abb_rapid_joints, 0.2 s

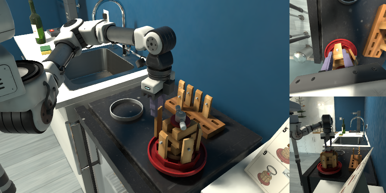R joints -46 102 73 128 70 96 -6, 574 -123 163, 0 0 -100, 98 20 0, 29. Torso joints 656. Base. Camera 174 -510 568, 56 63 -54, 75 -67 0
MoveAbsJ [-46.1,101.8,73.1,128.0,70.4,95.8,-6.1], vmax, fine, tool0;
g_MoveTo 28.8;
Set_torso [655.8];
Set_base [0.0,0.0,0.0];

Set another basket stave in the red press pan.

MoveAbsJ [-43.7,102.1,74.2,127.0,71.1,95.1,-6.9], vmax, fine, tool0;
g_MoveTo 17.8;
Set_base [0.0,-0.1,0.0];
